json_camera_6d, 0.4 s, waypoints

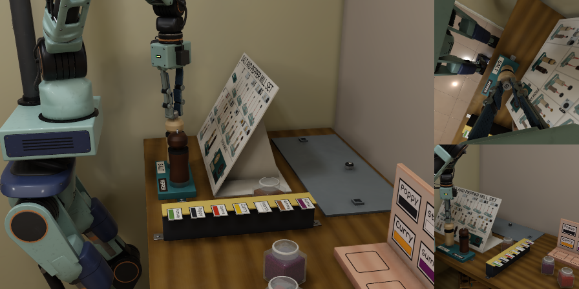R -118 -96 1384, 1 94 35, 62 -28 73, 23. Base. Camera 599, -1 -93 -36
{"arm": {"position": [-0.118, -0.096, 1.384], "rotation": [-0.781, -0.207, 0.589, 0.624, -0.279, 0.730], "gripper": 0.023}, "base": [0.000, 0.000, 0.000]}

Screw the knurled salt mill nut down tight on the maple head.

{"arm": {"position": [-0.118, -0.095, 1.385], "rotation": [0.007, -0.344, 0.939, 1.000, -0.007, -0.010], "gripper": 0.000}, "base": [0.000, 0.000, 0.000]}
